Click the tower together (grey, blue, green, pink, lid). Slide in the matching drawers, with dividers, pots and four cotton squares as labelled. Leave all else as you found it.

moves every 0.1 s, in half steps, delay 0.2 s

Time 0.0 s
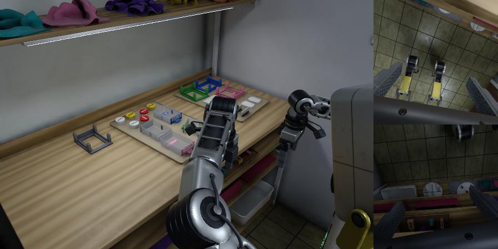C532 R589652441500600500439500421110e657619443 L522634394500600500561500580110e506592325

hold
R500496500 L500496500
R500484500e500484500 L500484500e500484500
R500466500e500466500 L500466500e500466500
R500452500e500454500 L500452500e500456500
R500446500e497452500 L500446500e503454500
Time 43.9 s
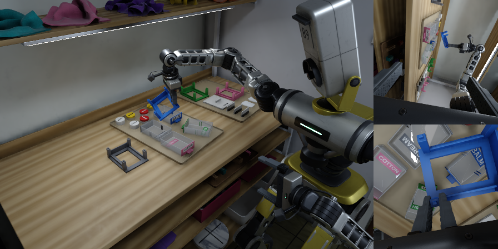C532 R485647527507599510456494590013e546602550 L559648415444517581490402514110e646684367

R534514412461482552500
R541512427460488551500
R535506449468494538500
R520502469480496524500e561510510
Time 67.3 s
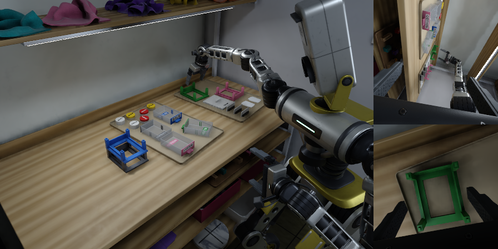C532 R512662629477594526574500567102e574606563 L555648426459517590493401516110e632684364

R498572501e488530501
R500564500
R500548500
R503524500502500499500
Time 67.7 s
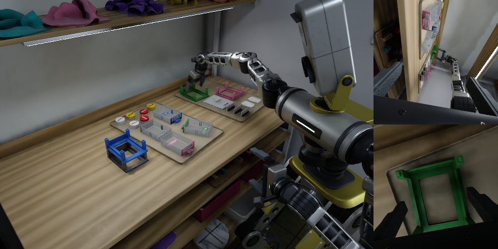C532 R511676629477594525574500567102e572612563 L555648426459517590493401516110e631684364

R500508500
hold
hold
hold
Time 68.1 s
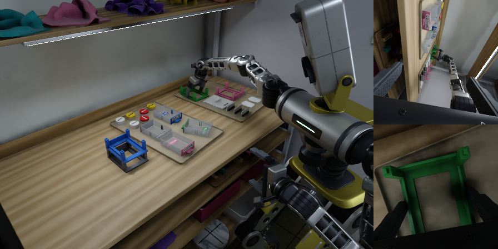C532 R511681629477594526574500567102e571612563 L555648426459517590493401516110e631684364

R500500500499500498488
hold
R500502500500500500500
hold
R500496500500500500494
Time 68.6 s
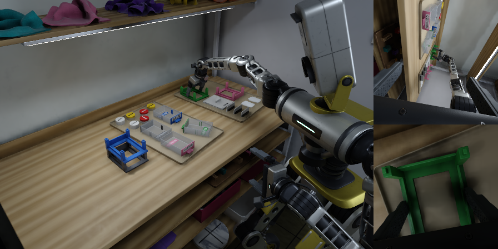C532 R511680629477594525574500567095e571612563 L555648426459517590493401516110e631684364

R500476500
R497456495
R488454476
R478464455
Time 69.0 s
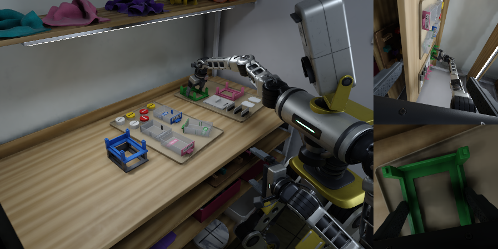C532 R511677629477594526574500567095e572610563 L554648426459517590493402516110e631684364

R464470425
R452470401e524478500
R447470388500498500500
R442470384
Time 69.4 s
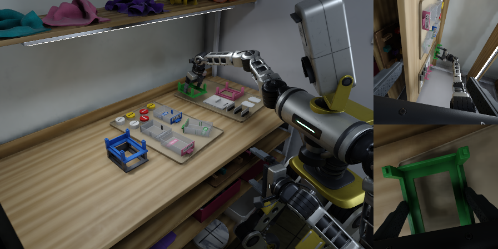C532 R505670617477594526574499567095e578605564 L555648426459517590493401516110e631684364

R443470381
R442470380
R443470381
R443472381498498501500
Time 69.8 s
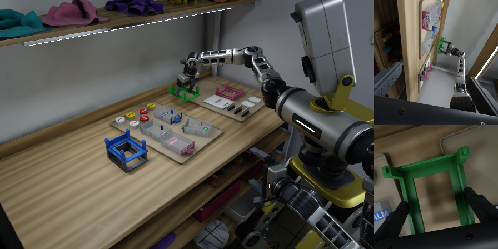C532 R493663592477594526574499567095e575602563 L554648426459517590493401516110e632684364

R443472381e445526492
R443470381
R441468382500498500500
R444470383
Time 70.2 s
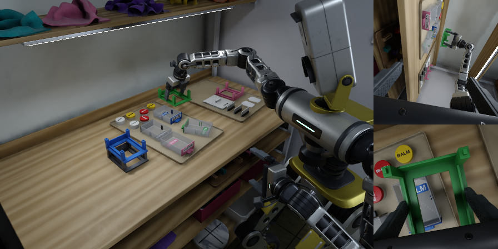C532 R481656566477594526573500568095e563606561 L555648426459517590493402516110e632684364

R444472383
R443470381
R441470382
R441470382500498500500e407522424
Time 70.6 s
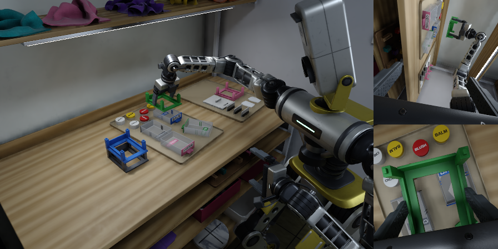C532 R469650541477594526573500568095e544615552 L555648426459517590493402516110e632684364

R444470383e412510413
R444472383498498501500
R444488383
R445504384
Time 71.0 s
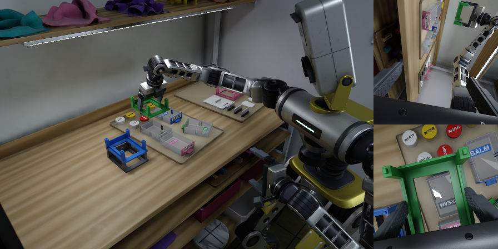C532 R456643516477594525572499569095e525619534 L555648426459517590493402516110e632684364

R449528389501498502500
R450546395
R456554411
R465546429
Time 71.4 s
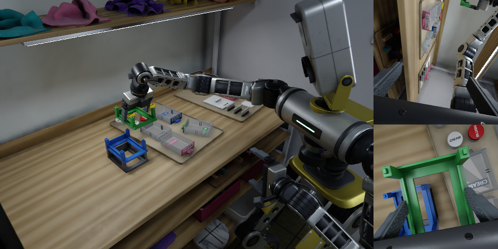C532 R445646492476594525572500570095e514619513 L555648426459517590493401516110e632684364

R479530456498498501500
R489514478
hold
R499502498
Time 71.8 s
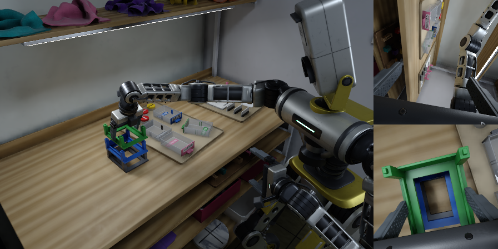C532 R439654478476594525571500570095e511620502 L554648426459517590493401516110e632684364

hold
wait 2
R501502502
R501504502
R501510502
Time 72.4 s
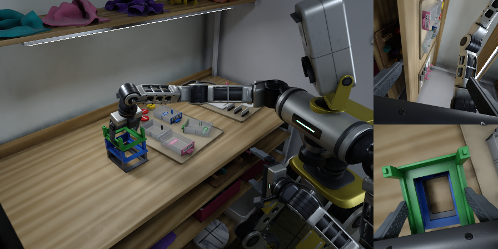C532 R438655478476594524571500570095e511620502 L554648426459517590493401516110e632684364

R501516502
R500522503502500499500
R498524501
R497534502500500497500
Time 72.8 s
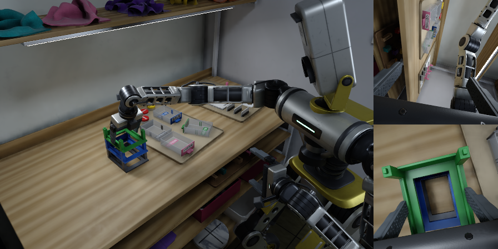C532 R439657478476594524571500570095e511621502 L555648426459517590493401516110e632684364

R498544504502500496500
R498550504
R498552504
hold
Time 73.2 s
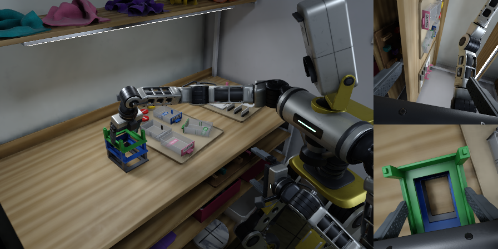C532 R438657478475593525571500570095e511622502 L555648426459517590494401516110e632684364

R496552505500500493500
hold
R498550504
R498542504
R498532504499500496500
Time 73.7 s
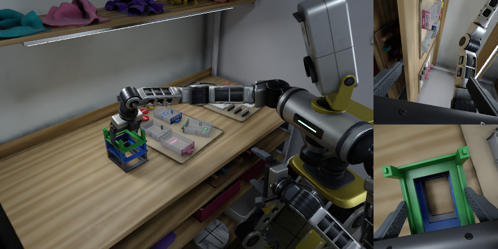C532 R438658478475593526571500570095e511622501 L555648426459517590494401516110e632684364

R500516503
R498500501498500497500
R498492501
R500488500499500498500
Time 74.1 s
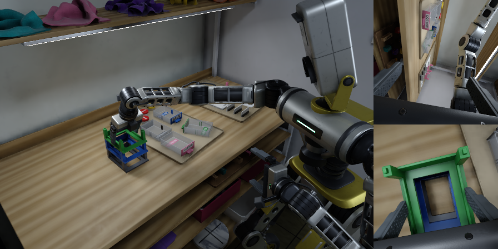C532 R438658478475593526571500570095e511622502 L555648426459517590493401516110e631684364

R502488499
hold
hold
hold
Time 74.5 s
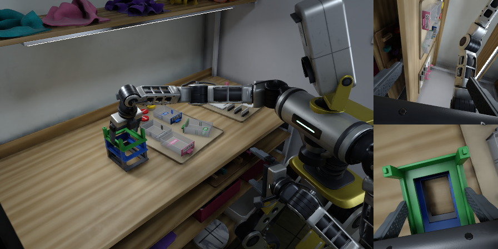C532 R438656478476594525571500570095e511621502 L555648426459517590493401516110e631684364

R500504500
R500510500
R500510500
R500504500500500500510
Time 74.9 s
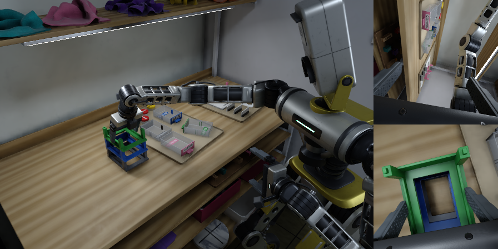C532 R438657478476594525571500570095e511621502 L554648426459517590493401516110e631684364

R500502500500500500507
hold
hold
R502496499
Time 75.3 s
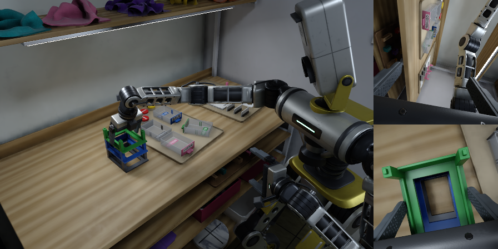C532 R438657478476594525571500570102e511621502 L555648426459517590493401516110e631684364

R500480500
R500460500
R500438500
R500426500499500498500
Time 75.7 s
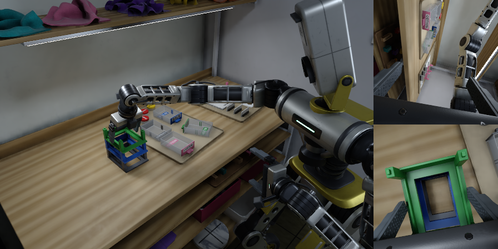C532 R438653478476594525571500570102e511619502 L554648426459517590493401516110e632684364

R506434505
R515454514499498498500
R531476540498498497500
R549492563496500498500
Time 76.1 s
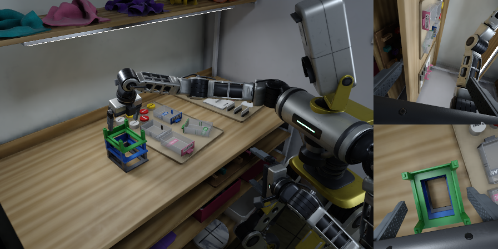C532 R440640480477594524571500571102e511613501 L555648426459517590493401516110e632684364

R568500586496500498500e538504623 Le502500499
R582500599497498495500e557486636 Le502500499
R588502604495498493500e571486628
R587504602495500493500
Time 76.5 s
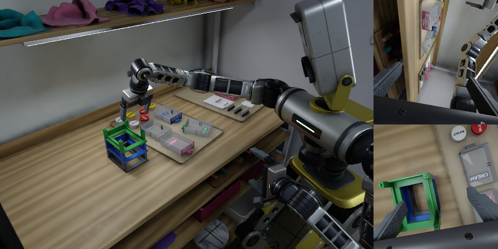C532 R453638497478595521570500571102e519613525 L555648426459517590493401516110e632684364

R587504602495500493500
R587502605495498493500
R587502605495498493500
R587502605495498493500
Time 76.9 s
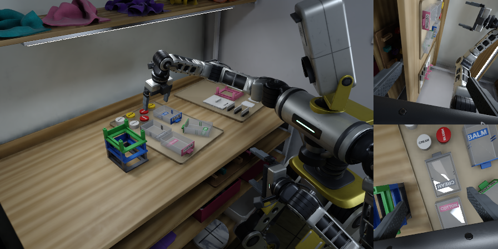C532 R472639519481597518569500572102e537613547 L555648426459517590493401516110e631684363

R587500602497500495500
R587500602495500496500
R586500604495498496500
R586502604497498495500
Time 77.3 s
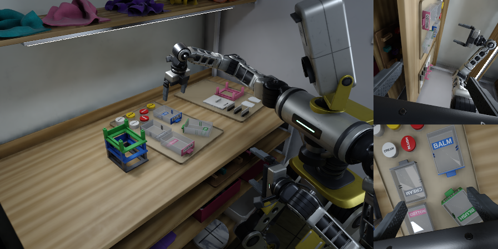C532 R491639541484598515569500572102e561610561 L555648426459517590493401516110e631684363

R586502604497498495500e608482514
R586500604495500493500e597480505
R586500604495500493500e595472496
R586500604497498495500e586474490
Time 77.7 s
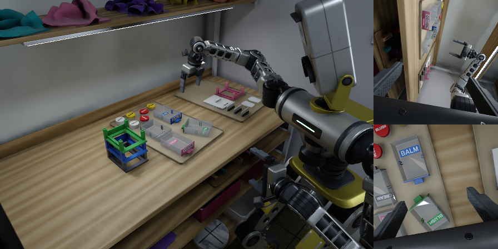C532 R509639563487599511568500573102e585607564 L555648426459517590493401516110e632683364

R586498604498498497500e571488489
R587500602497498495500e555500491
R586500604497498495500e539500492
R586500604497500495500e527496493
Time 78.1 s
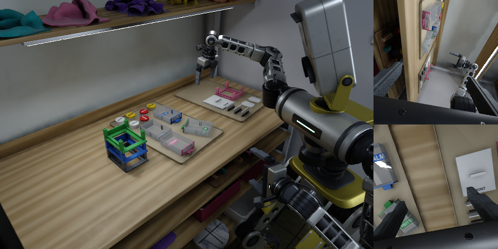C532 R528639585490599508567501574102e600604562 L555648426459517590493401516110e631684363

R584500602498500494500e520500493
R584500602498498494500
R586502604497498495500
R584504602497498495500
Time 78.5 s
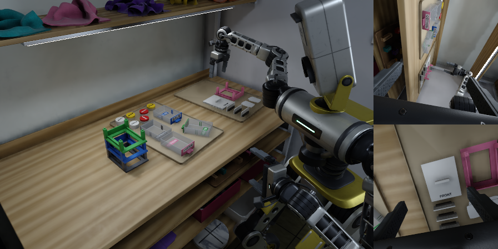C532 R546639608494600505567501575102e604603561 L555648426459517590493401516110e632684364

R575512592498498494500
R563528578498498494500
R541562552499498496500
R522590528499498496500
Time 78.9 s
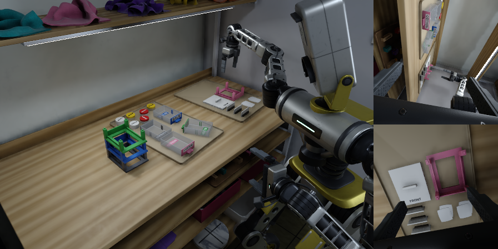C532 R563642627497600502566501575102e596602563 L555648426459517590493401516110e632684364

R506592513498498494500
R500576503
R496546498499500498500
R500518500
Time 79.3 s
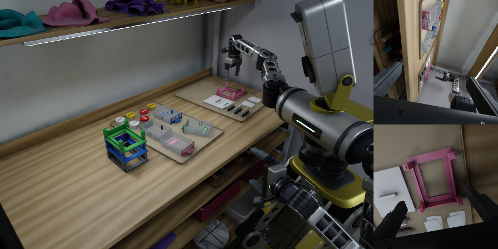C532 R566660631500600500565500576102e593610564 L554648426459517590493402516110e632684364

hold
R500500500
hold
hold
R500520500
